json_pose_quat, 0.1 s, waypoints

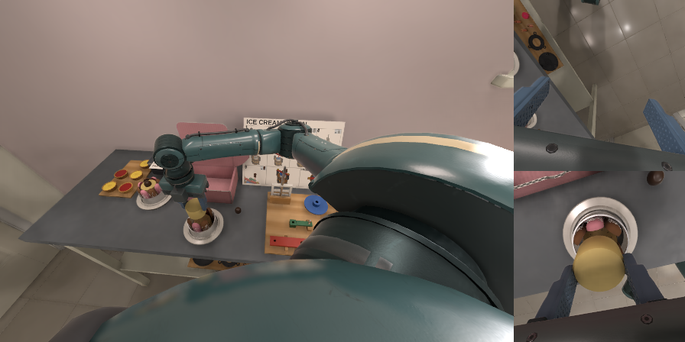R 439 -122 135, 0 0 -100, -77 -64 0, 54. L 300 230 386, 0 0 -100, 0 100 0, 110. Base. Head -43 45. Camera 89 -56 580, 52 -49 -70, -69 -73 0
{"right": {"position": [0.439, -0.122, 0.135], "rotation": [0.001, 0.906, -0.423, 0.001], "gripper": 0.054}, "left": {"position": [0.300, 0.230, 0.386], "rotation": [0.002, -0.001, 1.000, -0.002], "gripper": 0.110}, "base": [0.000, 0.000, 0.000], "head": [-0.756, 0.780]}

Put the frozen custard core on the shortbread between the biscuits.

{"right": {"position": [0.437, -0.123, 0.105], "gripper": 0.050}, "left": {"rotation": [0.000, 0.000, 1.000, 0.000]}, "head": [-0.744, 0.778]}
